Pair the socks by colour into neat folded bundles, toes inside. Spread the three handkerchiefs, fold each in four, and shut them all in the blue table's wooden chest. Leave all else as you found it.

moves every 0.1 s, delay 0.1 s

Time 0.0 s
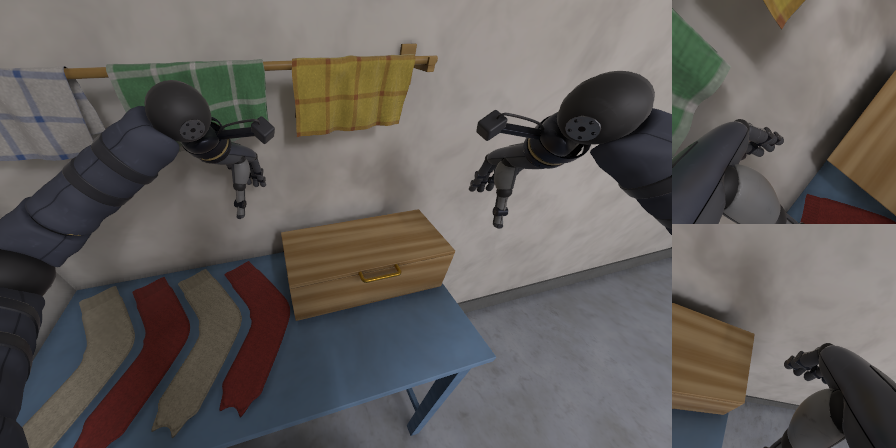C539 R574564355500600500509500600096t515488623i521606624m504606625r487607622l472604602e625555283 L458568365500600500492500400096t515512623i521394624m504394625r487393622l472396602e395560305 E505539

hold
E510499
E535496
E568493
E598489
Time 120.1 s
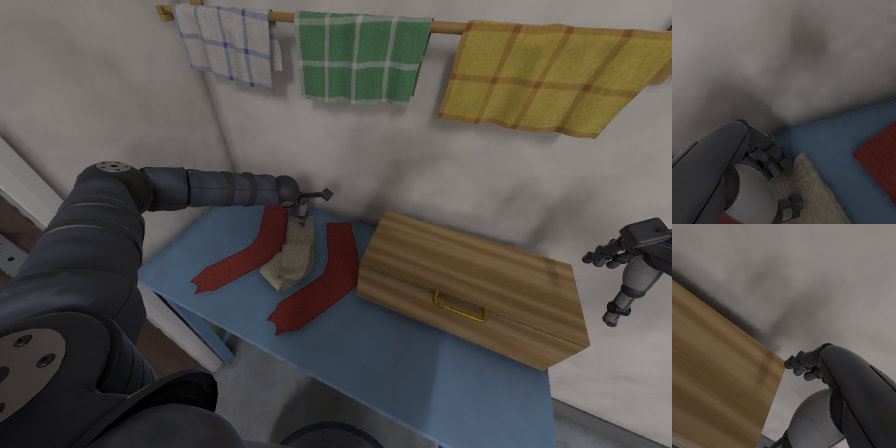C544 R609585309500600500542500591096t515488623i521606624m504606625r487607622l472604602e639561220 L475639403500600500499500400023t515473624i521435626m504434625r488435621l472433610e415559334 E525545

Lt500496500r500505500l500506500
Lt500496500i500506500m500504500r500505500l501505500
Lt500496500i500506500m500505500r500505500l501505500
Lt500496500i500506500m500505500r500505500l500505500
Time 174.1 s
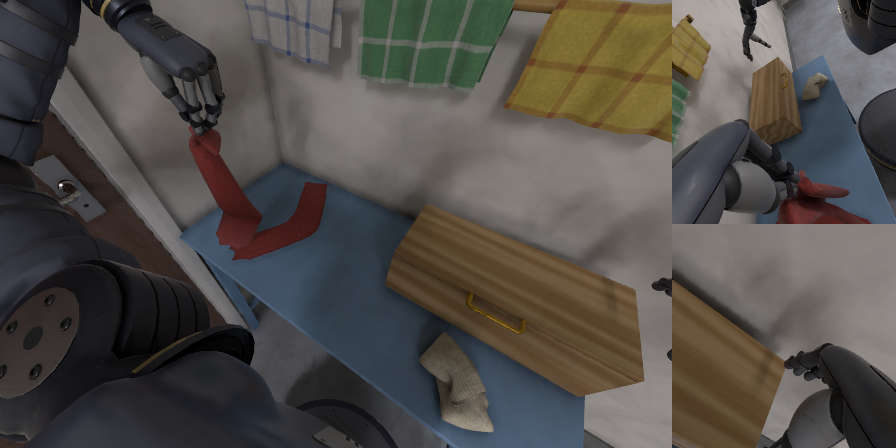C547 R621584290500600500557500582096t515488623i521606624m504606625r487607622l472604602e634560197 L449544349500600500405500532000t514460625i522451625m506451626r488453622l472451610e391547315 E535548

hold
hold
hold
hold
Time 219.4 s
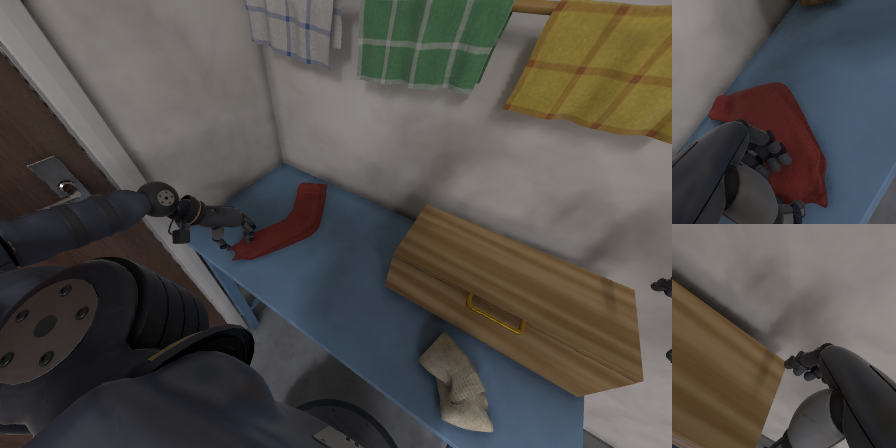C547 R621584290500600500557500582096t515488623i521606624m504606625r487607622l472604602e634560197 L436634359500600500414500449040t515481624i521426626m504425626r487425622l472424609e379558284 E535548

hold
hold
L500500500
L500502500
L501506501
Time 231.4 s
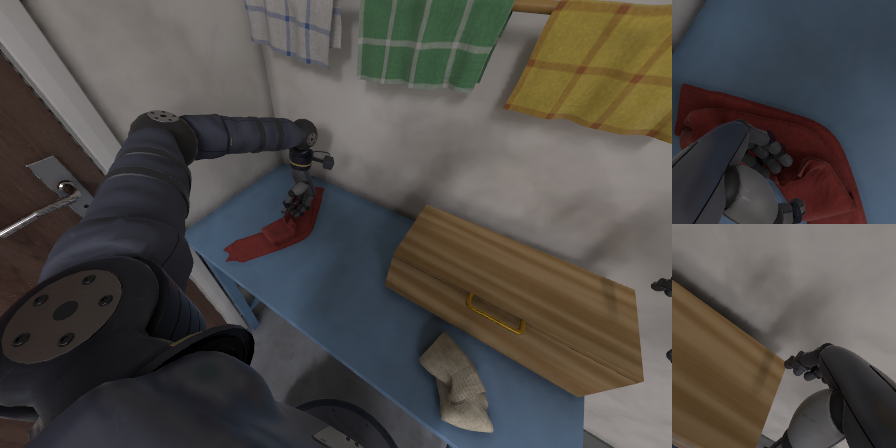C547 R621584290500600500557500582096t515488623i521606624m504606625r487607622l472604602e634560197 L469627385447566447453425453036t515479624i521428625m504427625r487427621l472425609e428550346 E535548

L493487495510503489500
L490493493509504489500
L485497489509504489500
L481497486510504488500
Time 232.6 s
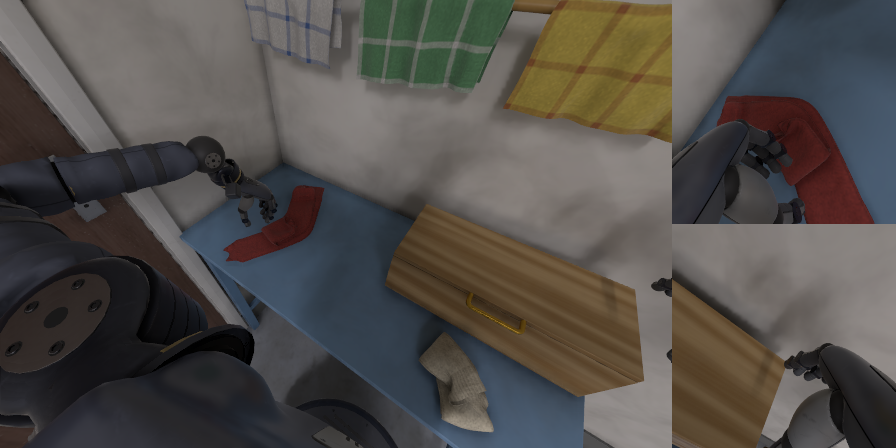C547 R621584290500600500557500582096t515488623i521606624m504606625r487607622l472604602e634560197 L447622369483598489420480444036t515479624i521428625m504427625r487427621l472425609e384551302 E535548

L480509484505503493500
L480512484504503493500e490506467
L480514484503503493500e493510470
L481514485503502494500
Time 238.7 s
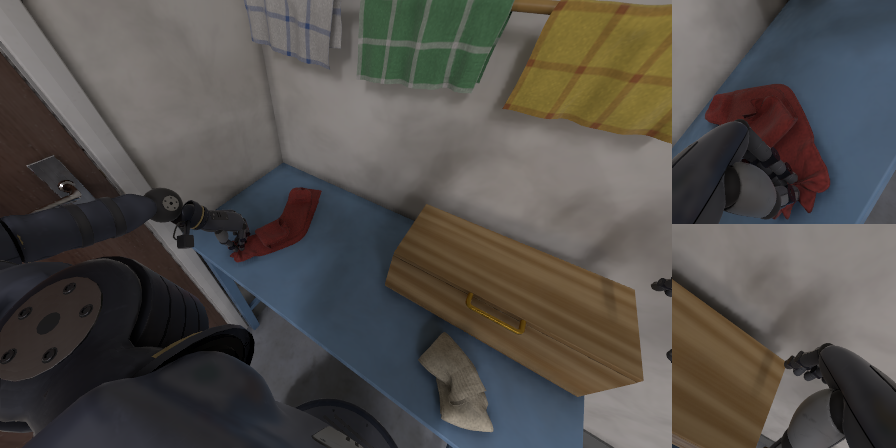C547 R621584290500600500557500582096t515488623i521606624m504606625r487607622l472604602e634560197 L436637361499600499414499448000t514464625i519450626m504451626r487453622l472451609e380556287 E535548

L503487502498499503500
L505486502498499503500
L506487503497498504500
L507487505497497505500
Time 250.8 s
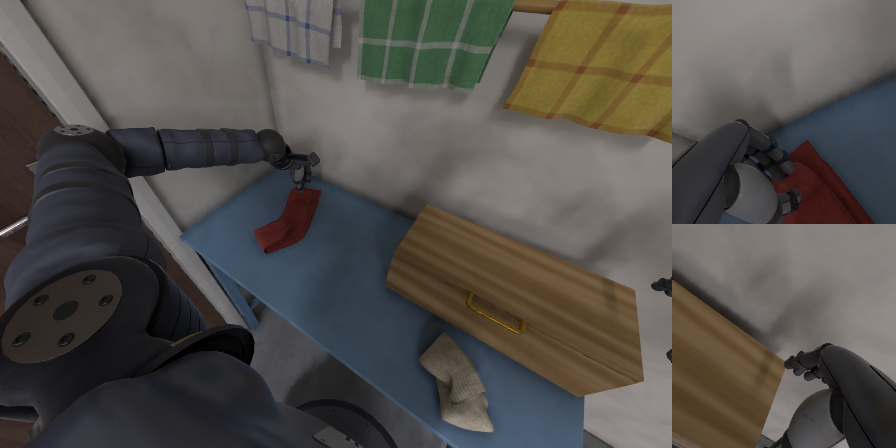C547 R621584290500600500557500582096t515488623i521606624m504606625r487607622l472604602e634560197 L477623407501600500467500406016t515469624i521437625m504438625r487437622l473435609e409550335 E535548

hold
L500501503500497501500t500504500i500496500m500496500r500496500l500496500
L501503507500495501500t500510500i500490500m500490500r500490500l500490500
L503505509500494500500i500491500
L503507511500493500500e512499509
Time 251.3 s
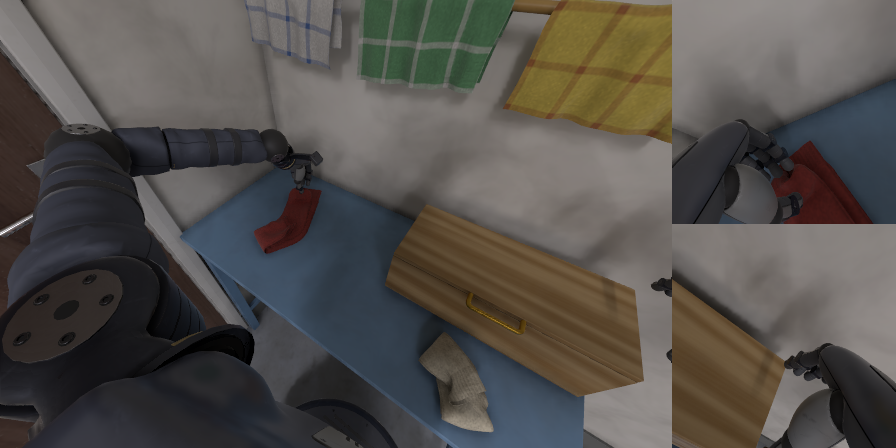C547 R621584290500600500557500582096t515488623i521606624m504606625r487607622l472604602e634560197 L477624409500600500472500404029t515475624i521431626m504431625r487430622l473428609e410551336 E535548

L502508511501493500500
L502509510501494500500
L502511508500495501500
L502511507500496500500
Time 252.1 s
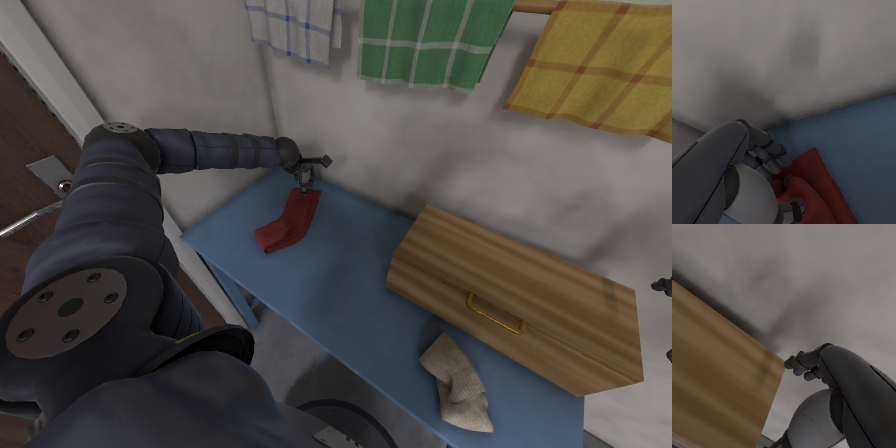C547 R621584290500600500557500582096t515488623i521606624m504606625r487607622l472604602e634560197 L478632416500600500484500401036t515479624i521428626m504428625r487427622l473425609e419553342 E535548

hold
L499504500
L498509500
L498511500
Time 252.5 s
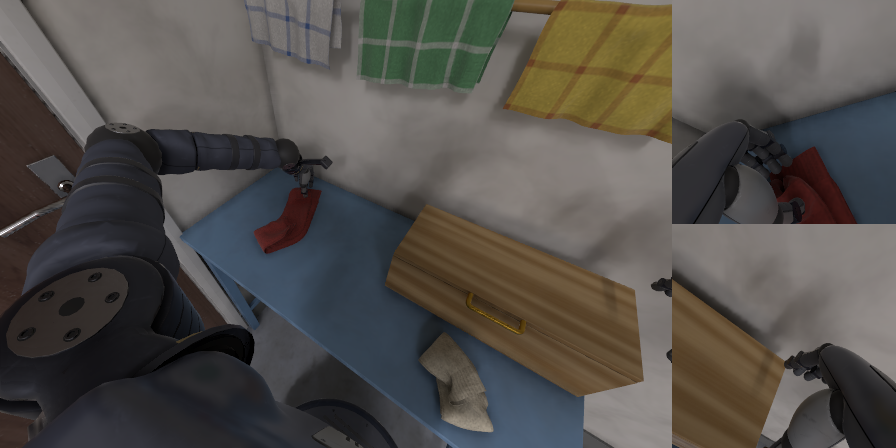C547 R621584290500600500557500582096t515488623i521606624m504606625r487607622l472604602e634560197 L478634416500600500484500401036t515479624i521428626m504428625r487427622l473425609e419553342 E535548

L498510500
L498505500
L499501500
hold
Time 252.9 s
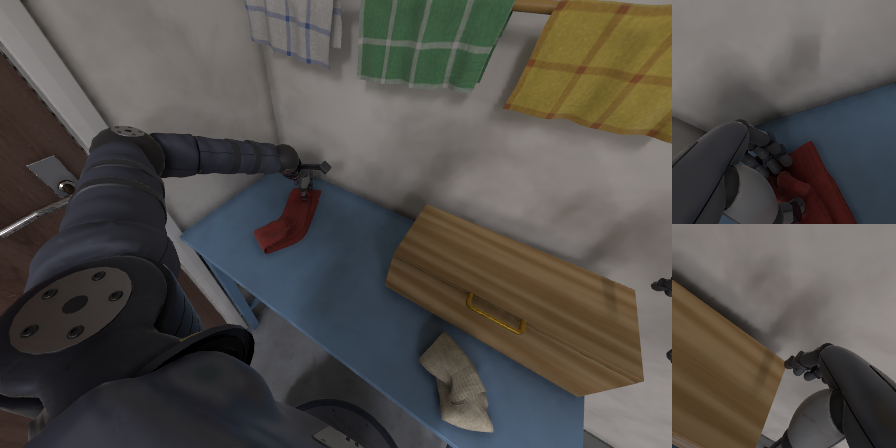C547 R621584290500600500557500582096t515488623i521606624m504606625r487607622l472604602e634560197 L477636416500600500484500401036t515478624i521428626m504428625r487427622l473425609e419554342 E535548

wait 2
Lt500495500i500505500m500505500r500505500l500504500
hold
Lt500495500i500506500r500505500l500504500
Lt500496500i500506500m500505500r500505500l500505500
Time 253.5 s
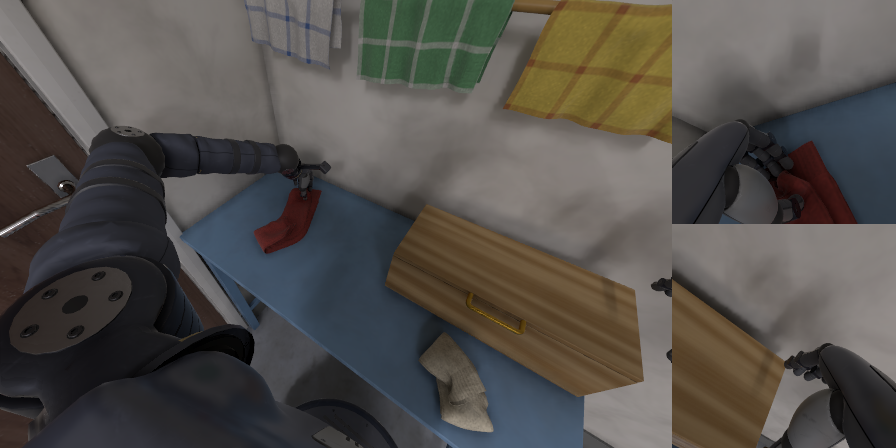C547 R621584290500600500557500582096t515488623i521606624m504606625r487607622l472604602e634560197 L477636416500600500484500401026t515474624i521433626m504432625r487432622l473429609e419554342 E535548

Lt500496500i500506500r500505500
Lt500496500i500506500m500505500r500505500l500505500
Lt499496500i500506500m500505500r500505500l500505500
Lt499496500i500506500m500505500r500505500l500505500
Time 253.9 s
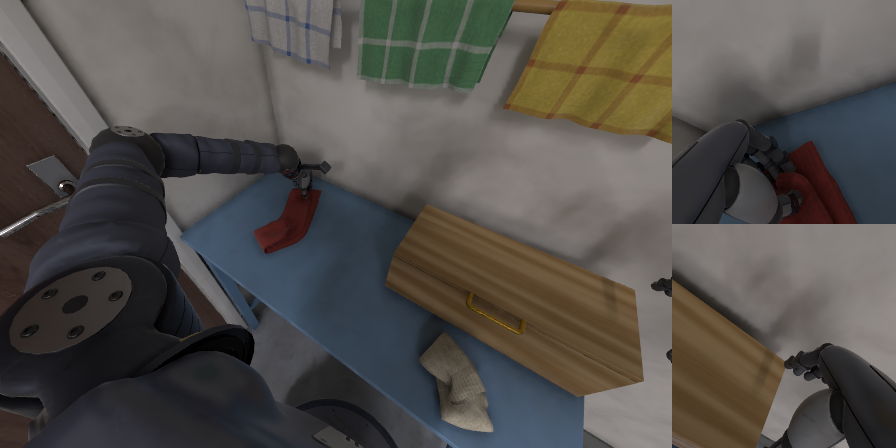C547 R621584290500600500557500582096t515488623i521606624m504606625r487607622l472604602e634560197 L477636416500600500484500401015t515469624i521440626m504438625r487438622l473435609e419554342 E535548

Lt500496500i500506500m500505500r500505500l500505500
Lt500496500i500506500m500505500r500505500l500506500
Lt500495500i500507499m500505500r500506500l500506500
Lt500495500i500507499m500505500r500506500l500506500
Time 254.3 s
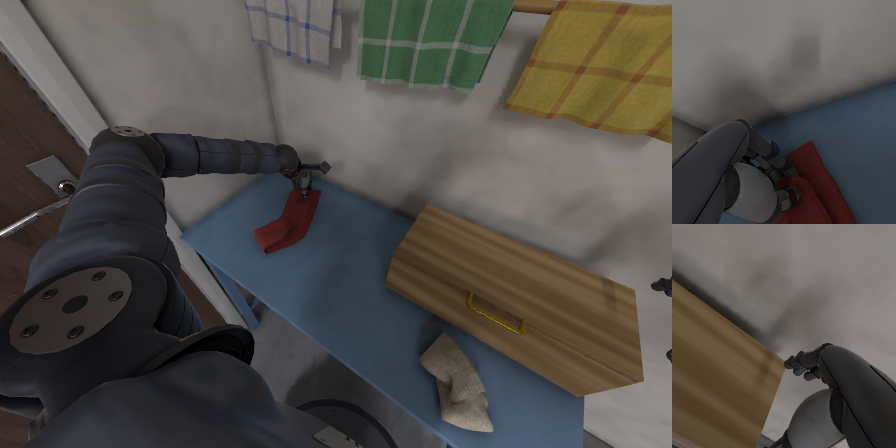C547 R621584290500600500557500582096t515488623i521606624m504606625r487607622l472604602e634560197 L477636416500600500484500401005t515465624i521446626m504443625r487443622l472441609e419554342 E535548

Lt500495500i500506499m500505500r500506500l500506500
Lt500494500m500506500r500506500l500506500
Lt500492499m500506499r500505500l500505500
Lt500492498m500503499
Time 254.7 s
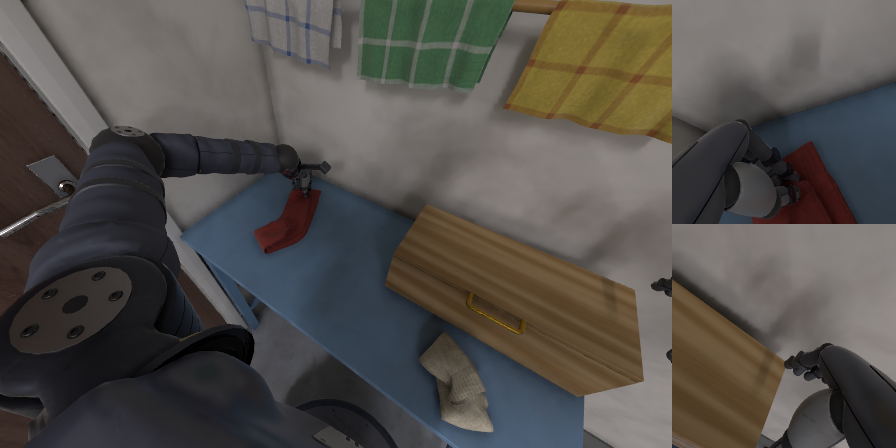C547 R621584290500600500557500582096t515488623i521606624m504606625r487607622l472604602e634560197 L477636416500600500484500401000t515464626i521450625m504449627r487452622l472449610e419554342 E535548

Lt501483495i499508497m501505498
Lt502476491i498512495m501507496
Lt503474490i498514494
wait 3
L500497499501501500500
L499492498502501500500
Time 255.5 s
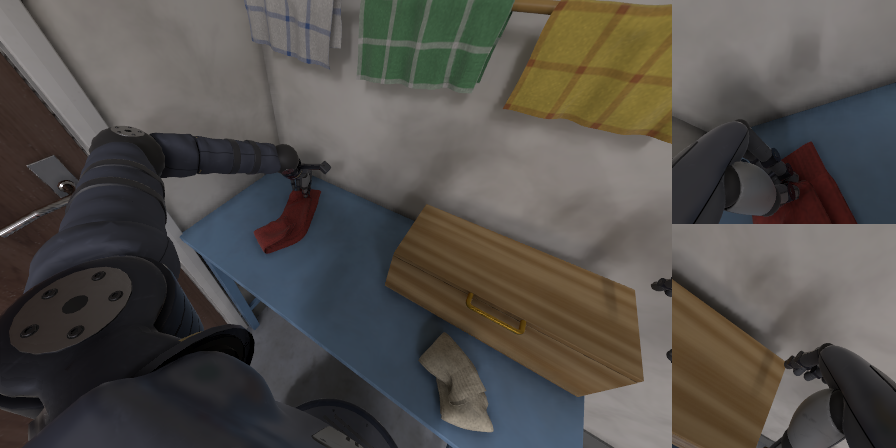C547 R621584290500600500557500582096t515488623i521606624m504606625r487607622l472604602e634560197 L477636416500600500484500401000t514463626i521451625m504449626r487453622l472451610e419554342 E535548

L499488496503501499500
L499486494503502499500
L498485493503503499500
L497485493504503499500
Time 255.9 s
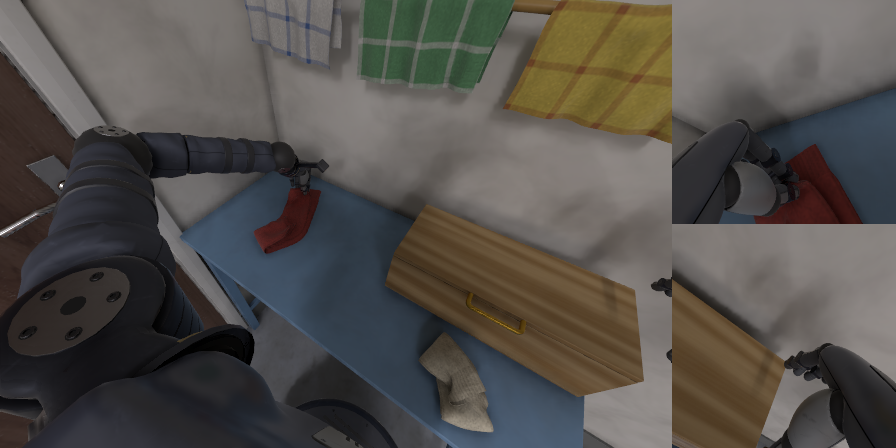C547 R621584290500600500557500582096t515488623i521606624m504606625r487607622l472604602e634560197 L477630414501600505481505402000t514463626i521451625m504449626r487453622l472451610e414553339 E535548

L497486492504503499500
L497486491503503499500
L496486490504504499500
L496486489504504499500
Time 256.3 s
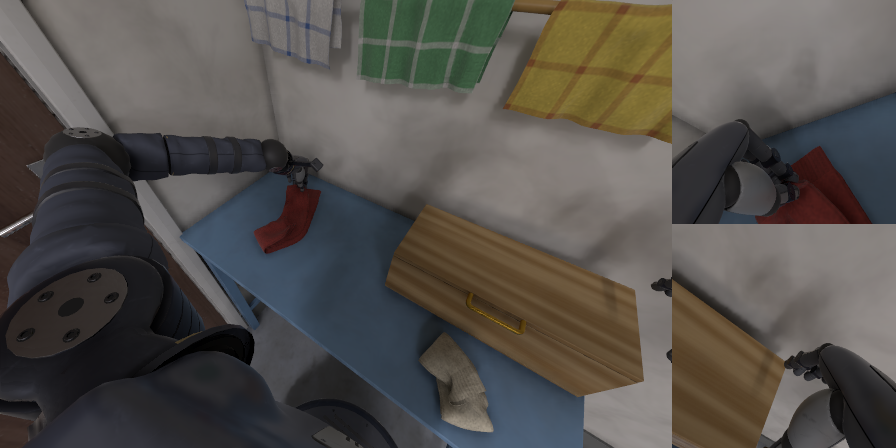C547 R621584290500600500557500582096t515488623i521606624m504606625r487607622l472604602e634560197 L475624410503599511476512404000t514463626i521451625m504449626r487453622l472451610e408552334 E535548

L496487488504504499500
L495488488504504499500
L495490488504504499500
L495492487504504498500
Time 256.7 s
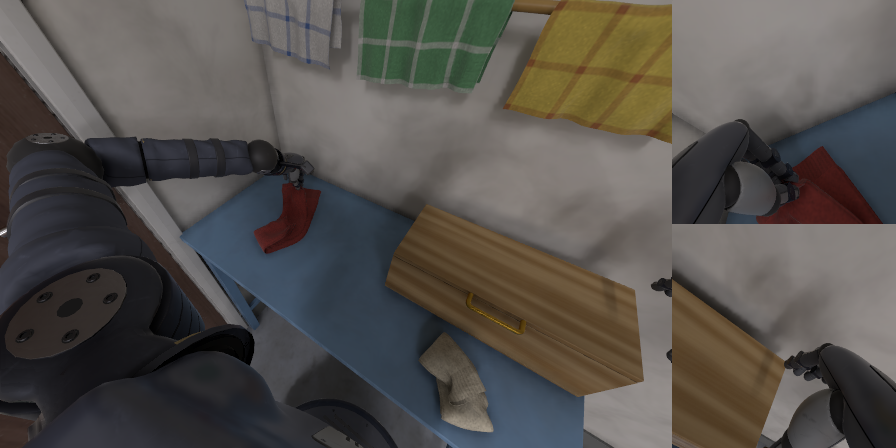C547 R621584290500600500557500582096t515488623i521606624m504606625r487607622l472604602e634560197 L473618405505598517470518406000t514463626i521451625m504449626r487453622l472451610e401551328 E535548

L494496487504504498500
L494498487504504499500
L494499486504504498500
L493499485505504498500
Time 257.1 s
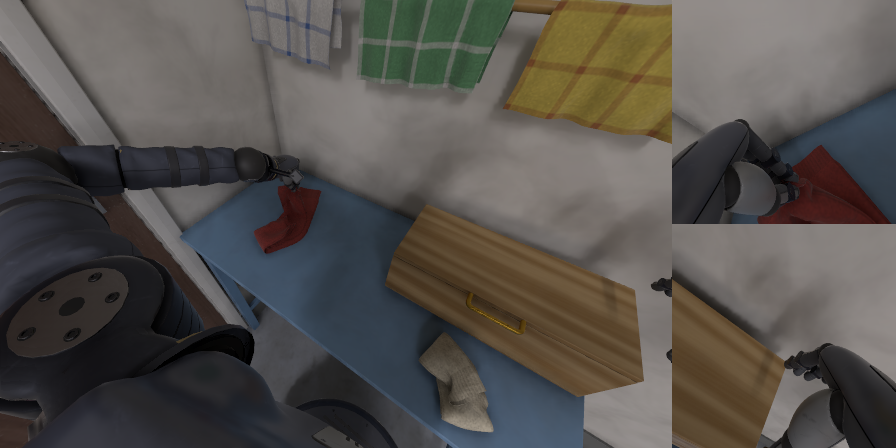C547 R621584290500600500557500582096t515488623i521606624m504606625r487607622l472604602e634560197 L471617400509597524465525410000t514463626i521451625m504449626r487453622l472451610e396550322 E535548

L493500484505504498500
L493500484505504497500
L492500484506505497500
L492500484506505497500
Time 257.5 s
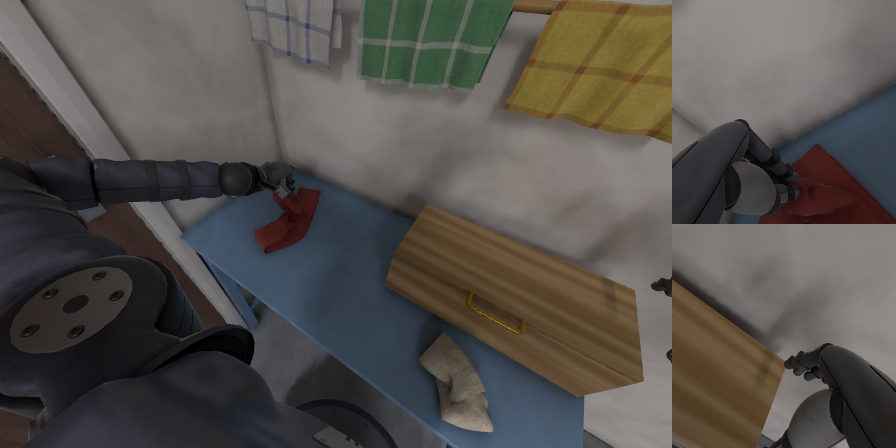C547 R621584290500600500557500582096t515488623i521606624m504606625r487607622l472604602e634560197 L468617393514594531460534415000t514463626i521451625m504449626r487453622l472451610e390549314 E535548

Re500500499 L492499484505504497500e488503480
L492500485505504497500
L492500486505504497500
L492502486505504497500
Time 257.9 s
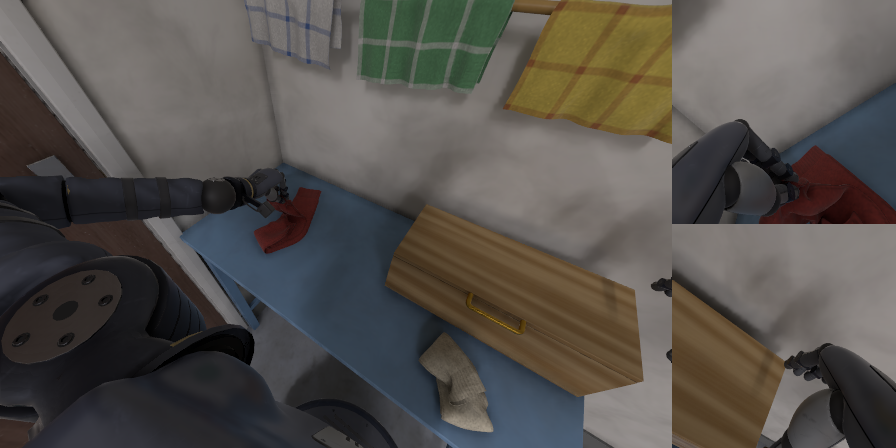C547 R621584290500600500557500582096t515488623i521606624m504606625r487607622l472604602e634560197 L465616386520590538457543421000t514463626i521451625m504449626r487453622l472451610e385551305 E535548

L492503487505504497500
L492505486505504497500t503475490
L492507487505504497500
L492509488505504497500
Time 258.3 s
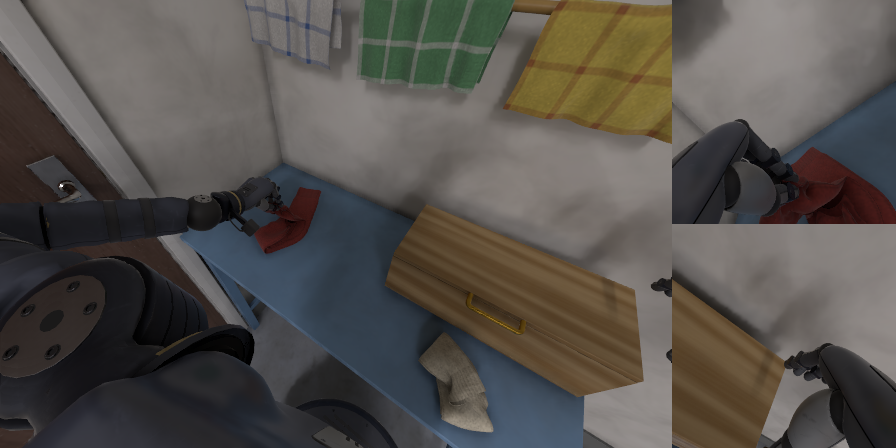C547 R621584290500600500557500582096t515488623i521606624m504606625r487607622l472604602e634560197 L462618380527586543454551427000t514462625i521451625m504449626r487453622l472451610e382557295 E535548

L492511488504504497500
L493512488504505497500
L493512489505504497500
L494510491505504497500
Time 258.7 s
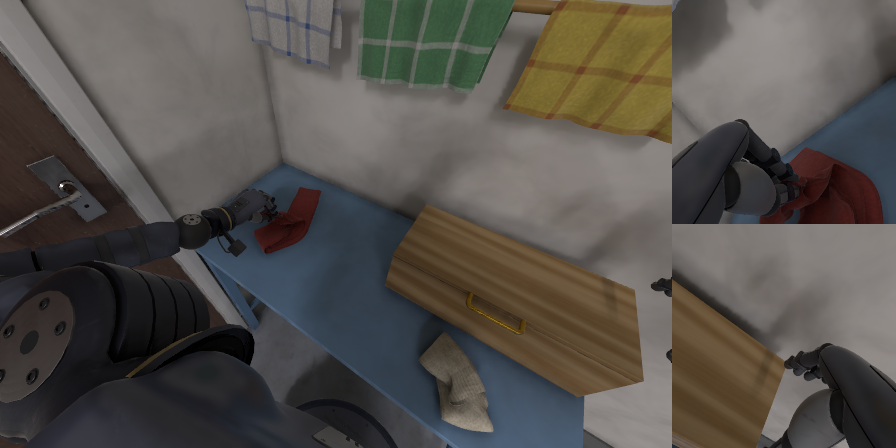C547 R621584290500600500557500582096t515488623i521606624m504606625r487607622l472604602e634560197 L459623375533581548452558434000t514462625i521451625m504449626r487453622l472451610e382572280 E535548

L496506493504504496500
L497506495e512532476
L496508496e514531478
L495509497501501500500
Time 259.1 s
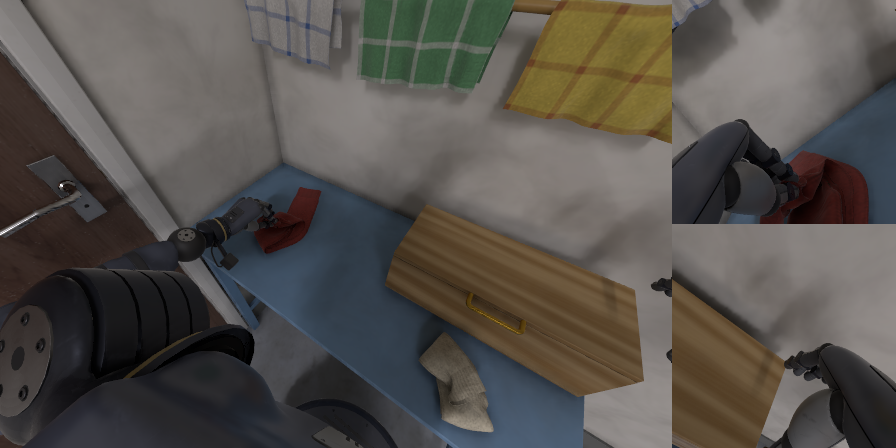C547 R621584290500600500557500582096t515488623i521606624m504606625r487607622l472604602e634560197 L457626373538578549452562438000t514462625i521451625m504449626r487453622l472451610e387586269 E535548

L497508497
L498506497502502499500
L498506497502502499500
L499503498501501499500
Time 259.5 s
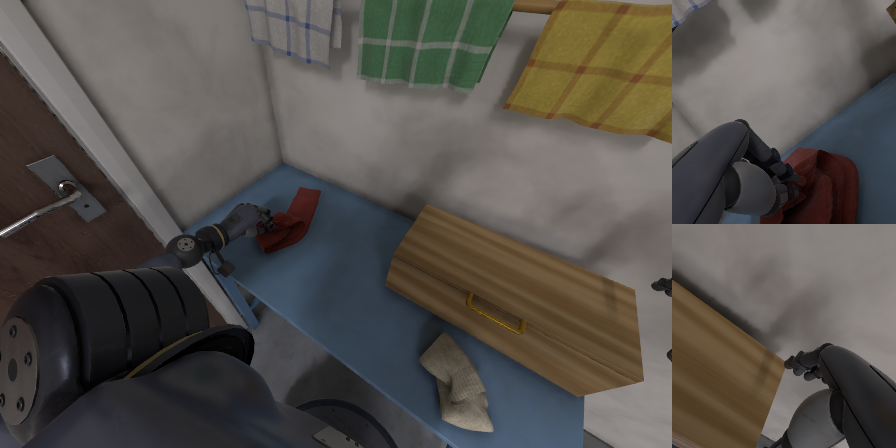C547 R621584290500600500557500582096t515488623i521606624m504606625r487607622l472604602e634560197 L456629371540577550451564441000t514462625i521451625m504449626r487453622l472451610e395598262 E535548

hold
hold
hold
hold
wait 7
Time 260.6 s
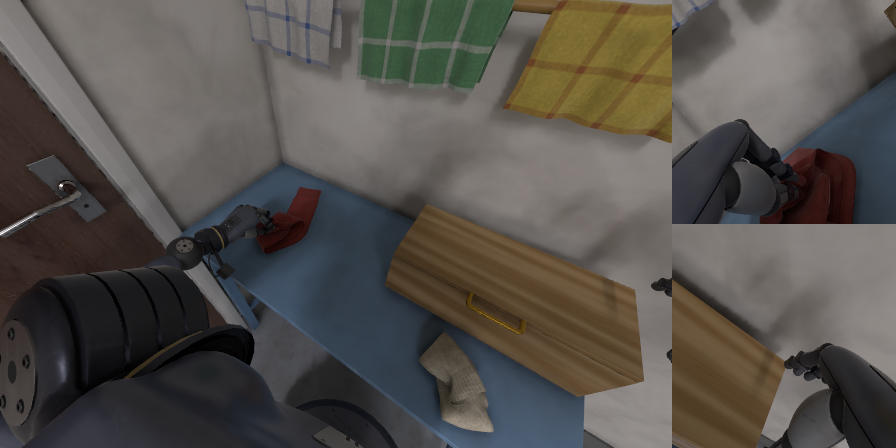C547 R621584290500600500557500582096t515488623i521606624m504606625r487607622l472604602e634560197 L456629371541576550451565441000t514462625i521451625m504449626r487453622l472451610e395599261 E535548

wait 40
L503500498499500501500
L506501496498500501500e493490504
L508501494498500501500e499498500
L507501494498500502500e504505496
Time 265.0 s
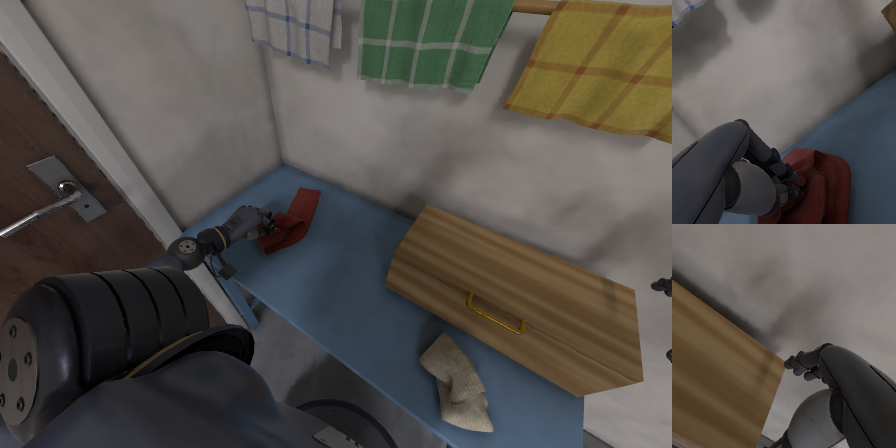C547 R621584290500600500557500582096t515488623i521606624m504606625r487607622l472604602e634560197 L459630370540578548451563440000t514462625i521451625m504449626r487453622l472451610e394597262 E535548

L504500497e503505497
hold
hold
hold
hold
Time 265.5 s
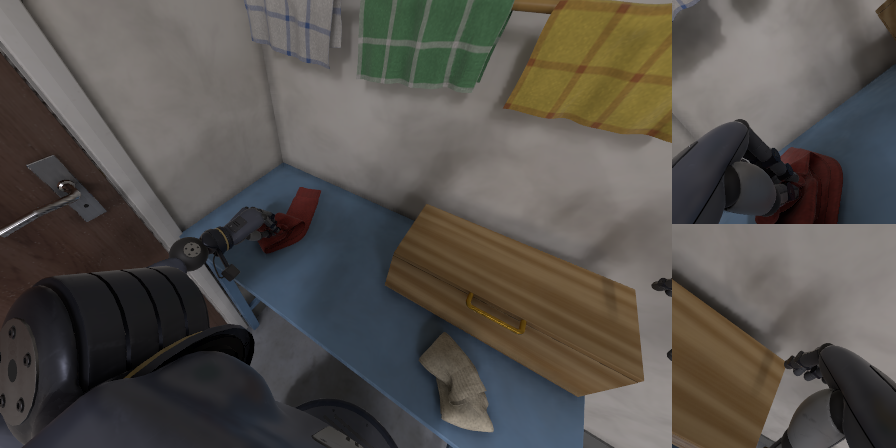C547 R621584290500600500557500582096t515488623i521606624m504606625r487607622l472604602e634560197 L460630369539579548450561439000t514462625i521451625m504449626r487453622l472451610e394598261 E535548

hold
L500499500t503478492i499510496m501504497r500498500l500498500
L499498499500499499500t502492496i501496501m500495499r500489501l499493500e495493501
L498496498t501508499i501486501m500486500r498478502l499482501e493489501
L498495497t501513499i500481500m500488499r500481500l500481500e493489501
L499494497t501516500i500482499m500486500r501488499l501487499e493490501
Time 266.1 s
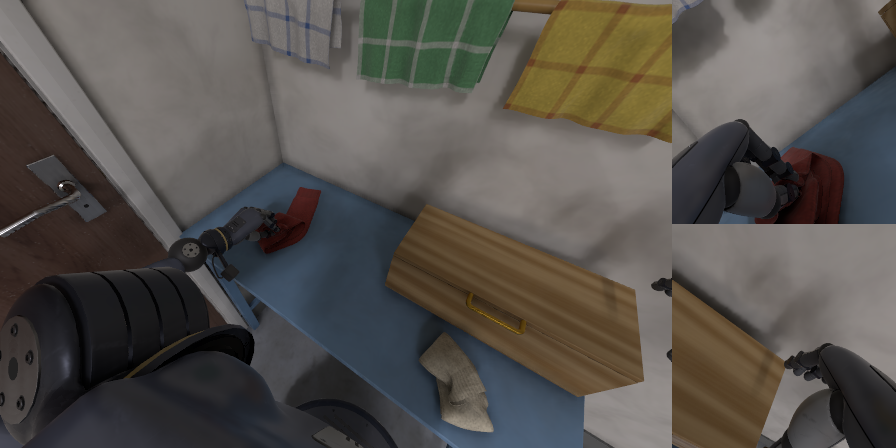C547 R621584290500600500557500582096t515488623i521606624m504606625r487607622l472604602e634560197 L459629368539579548451562439007t515464624i521444627m504440625r486438623l471439610e392594262 E535548

L499494498t500509500i500490499m500492500l501493499e493490501
L499495498t500503500e494490502
L499497499m500499500e495492502
Le497496501
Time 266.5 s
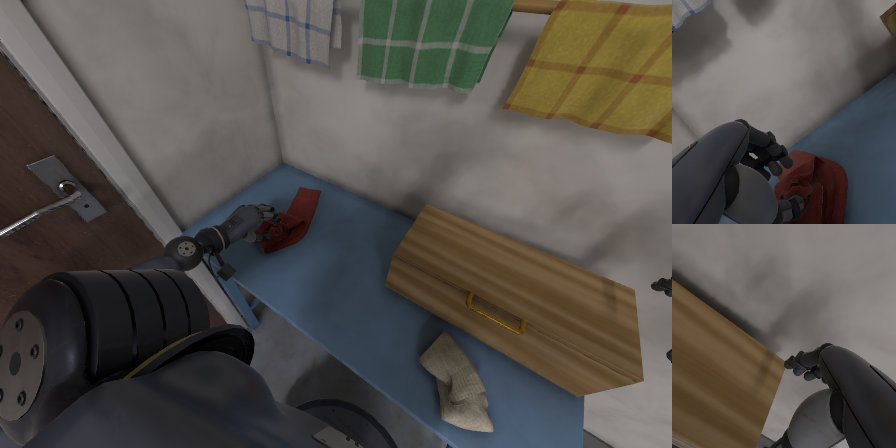C547 R621584290500600500557500582096t515488623i521606624m504606625r487607622l472604602e634560197 L458627367539579548451562439031t515476624i521430625m504430625r487430622l472429609e389590262 E535548

hold
hold
L493495502498498503500
L496493502495498505500e465414552
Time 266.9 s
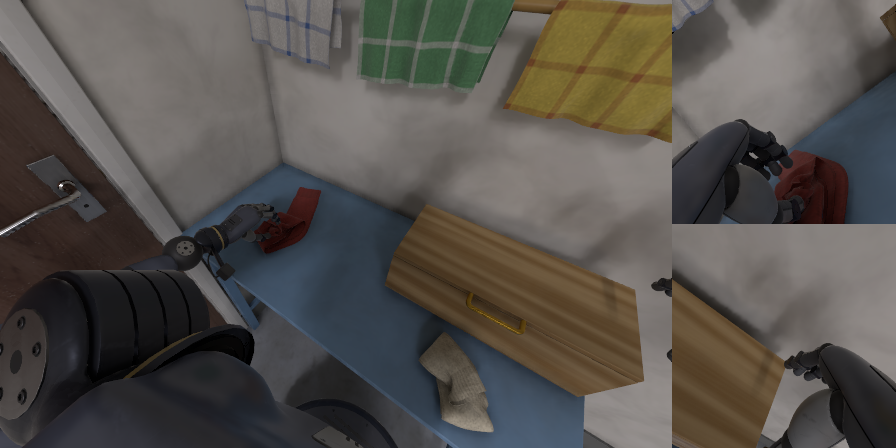C547 R621584290500600500557500582096t515488623i521606624m504606625r487607622l472604602e634560197 L458626368538579548451561438031t515476624i521430625m504430625r488430622l472428609e385583266 E535548

L504492500494499504500
L507495501493497504500
L505495502492496505500
L504494501491497506500
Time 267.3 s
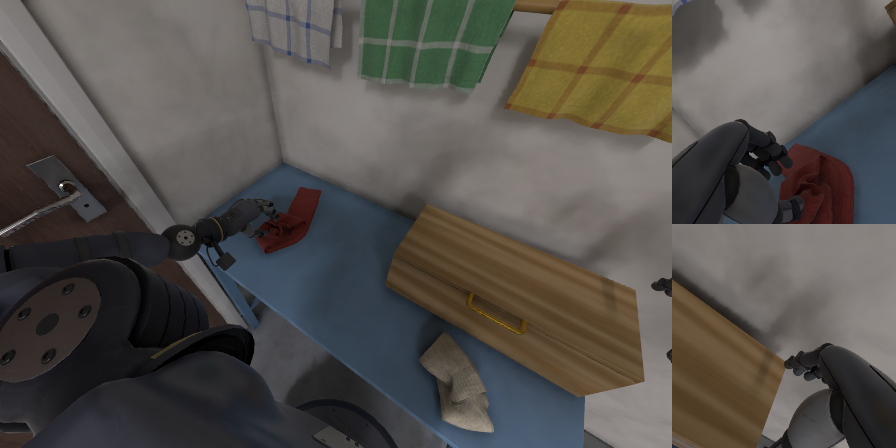C547 R621584290500600500557500582096t515488623i521606624m504606625r487607622l472604602e634560197 L458623368531586541449551431031t515476624i521430625m504430625r488430622l472428609e380550289 E535548

L503492502490497508500
L503493504489496509500e510469524
L504494504488496508500
L503494505487496508500
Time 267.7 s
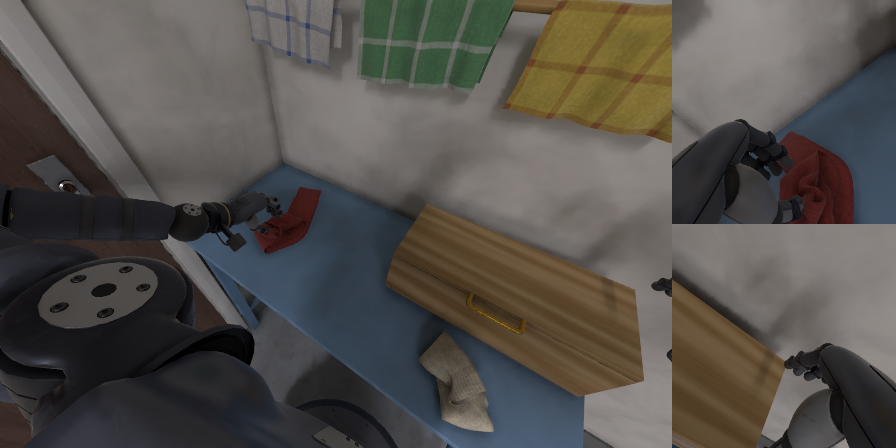C547 R621584290500600500557500582096t515488623i521606624m504606625r487607622l472604602e634560197 L459620369518594528449533421031t515476624i521430625m504430625r488430622l472428609e384536300 E535548

L504496505487497509500
L505498506487498509500
L505499508487498508500
L506500509487498508500
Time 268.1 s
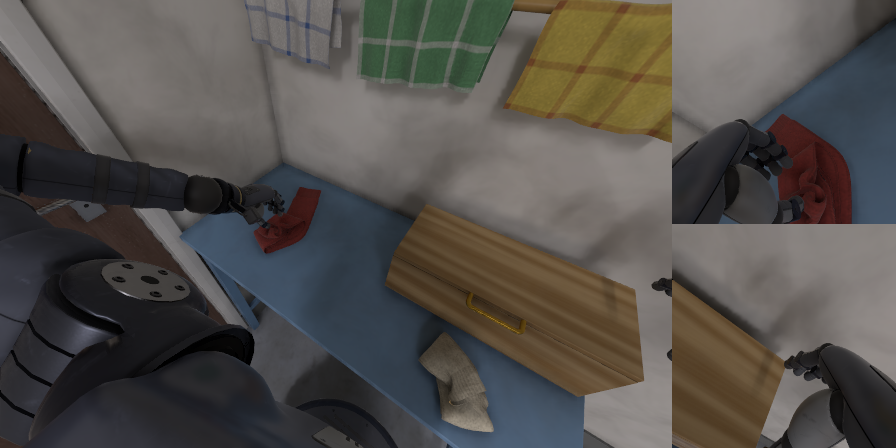C547 R621584290500600500557500582096t515488623i521606624m504606625r487607622l472604602e634560197 L460619371505600509449510415031t515476624i521430625m504430625r488430622l472428609e391528311 E535548

L506500510487498508500e509510519
L507500510486498508500
L508501511486498508500
L507503512486498507500
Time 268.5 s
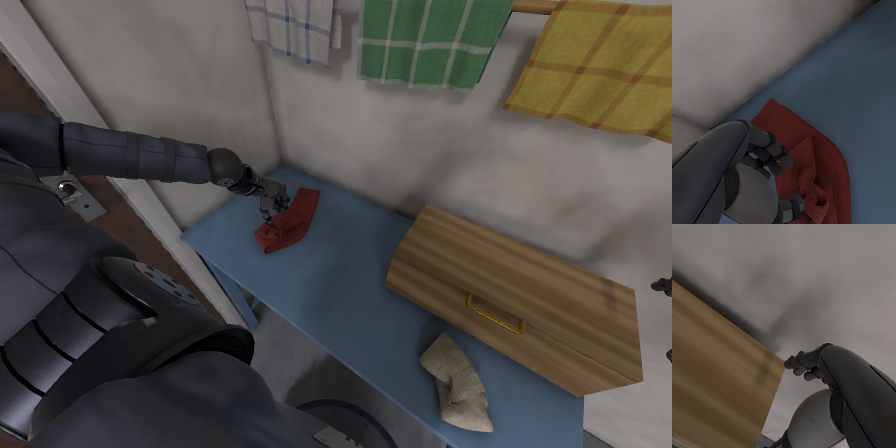C547 R621584290500600500557500582096t515488623i521606624m504606625r487607622l472604602e634560197 L463620375492599488452485413031t515476624i521430625m504430625r488430622l472428609e394539319 E535548

L506504513486497507500
L506504512487497507500
L506504509489498506500
L505503506493499505500
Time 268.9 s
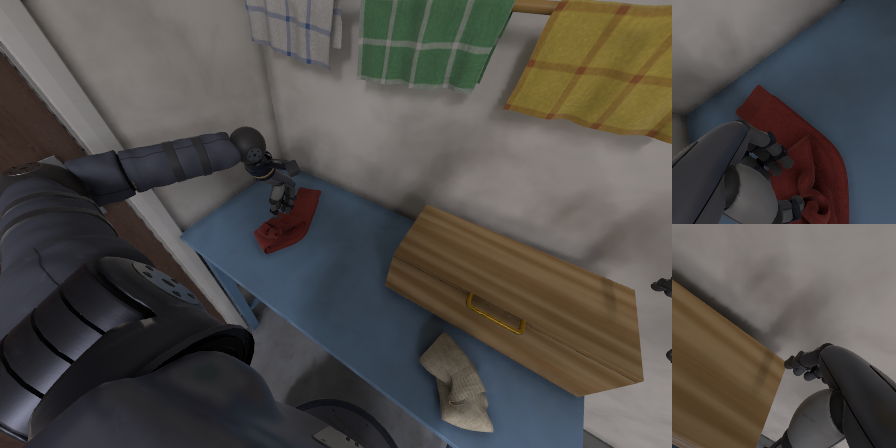C547 R621584290500600500557500582096t515488623i521606624m504606625r487607622l472604602e634560197 L465621379484593467458463417031t515476624i521430625m504430625r488430622l472428609e401566325 E535548

L502502503497500503500
L500500501
L500500499500500500500
L500500500
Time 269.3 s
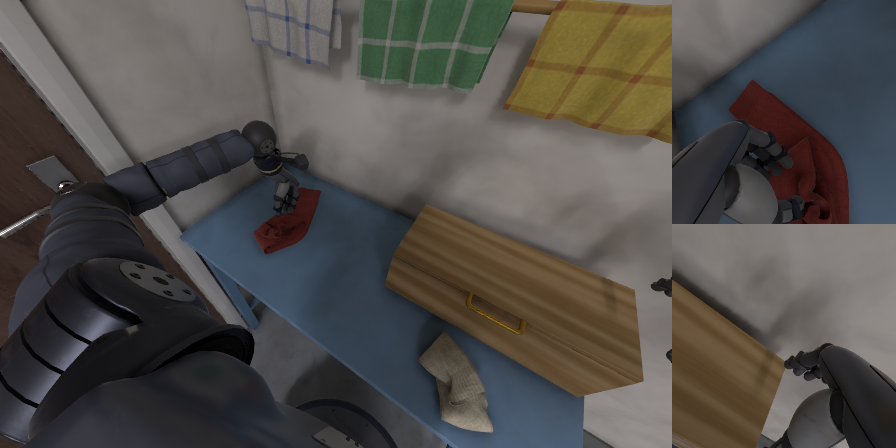C547 R621584290500600500557500582096t515488623i521606624m504606625r487607622l472604602e634560197 L466622380481591462460458419031t515476624i521430625m504430625r488430622l472428609e404570327 E535548

L500501500
L499505501498500501500
L498510502496500502500
L498513502496499502500
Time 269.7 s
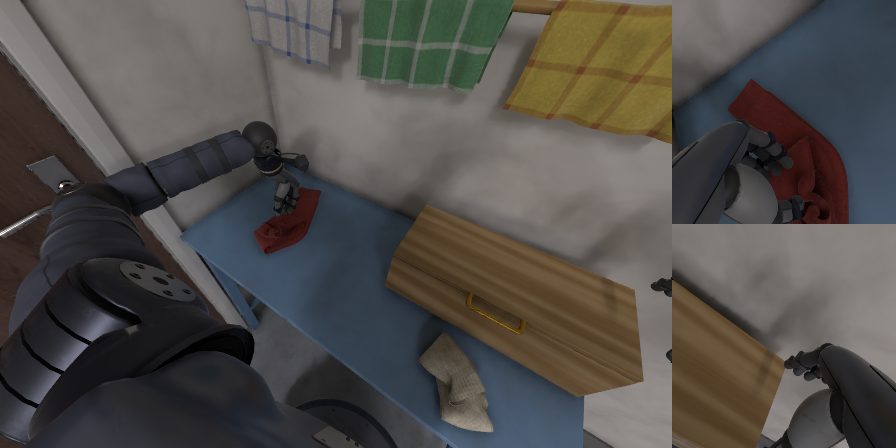C547 R621584290500600500557500582096t515488623i521606624m504606625r487607622l472604602e634560197 L466623380480590460460456420031t515476624i521430625m504430625r488430622l472428609e405572328 E535548

L497514501496499502500
L497512499497500502500
L497508496
L494505491
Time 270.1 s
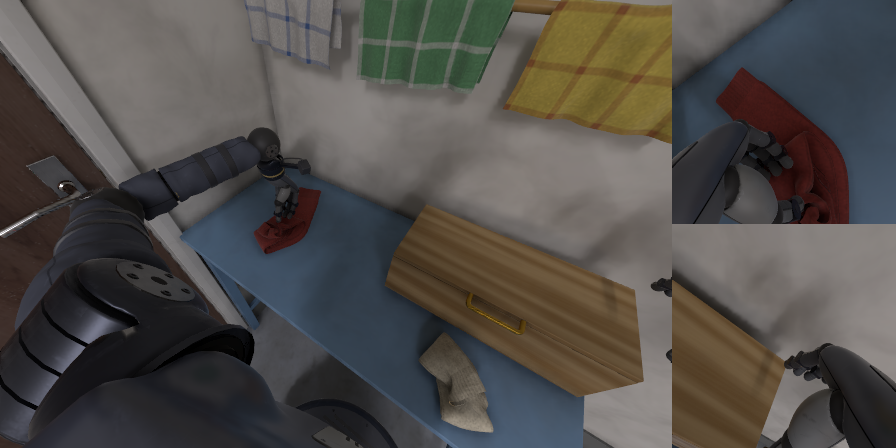C547 R621584290500600500557500582096t515488623i521606624m504606625r487607622l472604602e634560197 L465628380478587455462450422031t515476624i521430625m504430625r488430622l472428609e407574328 E535548

L492502487500500500500
L492501486
L493500486
L493500487
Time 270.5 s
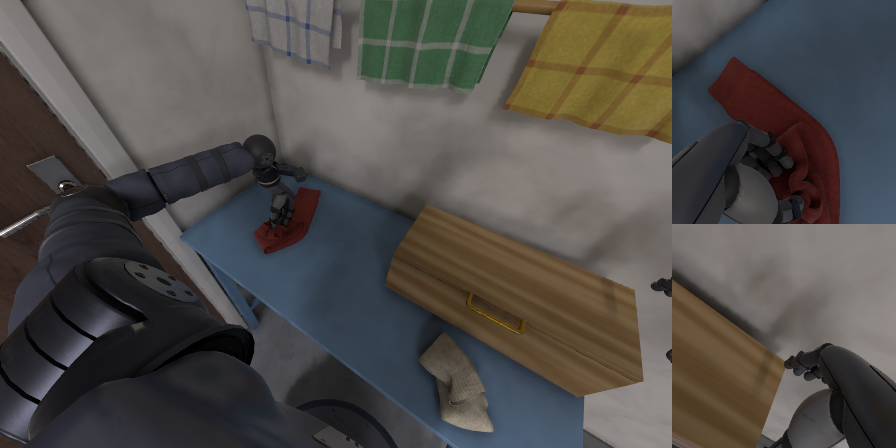C547 R621584290500600500557500582096t515488623i521606624m504606625r487607622l472604602e634560197 L461630375478587455462450422031t515476624i521430625m504430625r488430622l472428609e401568325 E535548

L492500487
L492499487
L493499486
L493500486
